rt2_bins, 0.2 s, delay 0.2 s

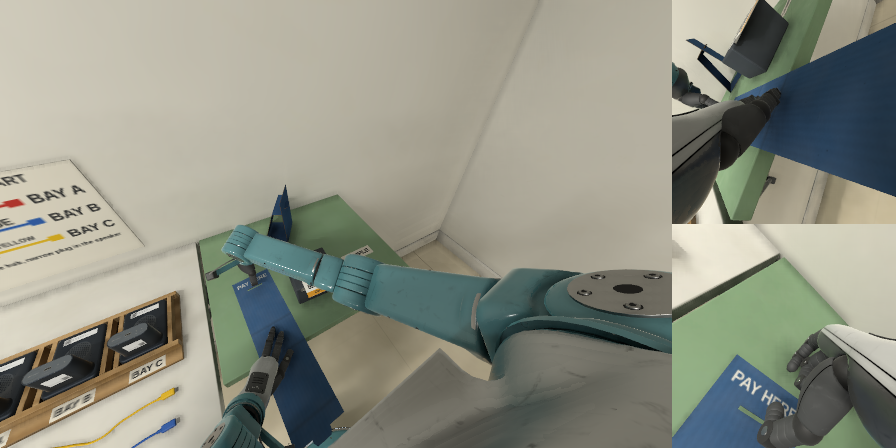R 599 -43 13, -14 1 -99, 99 -5 -14, 27, tips 16 18 106, 16 76 107, 6 43 75. L 323 19 -24, 18 11 -98, -80 59 -8, 32, tips 55 -104 74, 26 -146 94, 3 -156 99. Base. Camera 129 -45 593, 62 -40 -68, -54 -84 0

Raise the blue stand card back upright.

0 125 131 124 128 128 132 183 128 128 128 128 128 128 128 128 128 128 128 128 128 128 128 209 128 128 128 128 129 129 128 128 128 128 128 128
